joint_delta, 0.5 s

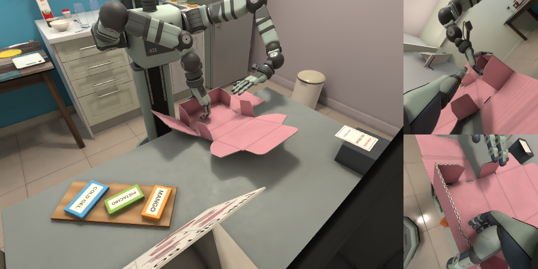R joints 118 2 60 93 54 -17 -26, 451 20 851, -38 -19 -90, 80 43 -43, 74, tips 14 -8 103, 17 77 106, 3 79 105, -10 76 102. L joints 122 45 10 90 -40 -42 -83, 505 209 874, 10 -44 -89, -19 87 -45, 25, tips 47 -87 62, 22 -121 81, 4 -129 86, -15 -122 82. Torso joints 641. Base. Camera 1153 -325 1379, -68 35 -65, 47 88 -3

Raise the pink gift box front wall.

R490488490479504481488497t498505501i500503500m500501500r500500500 L311489644302447433555499t499500500i500500500m500500500r500500500 B500500500
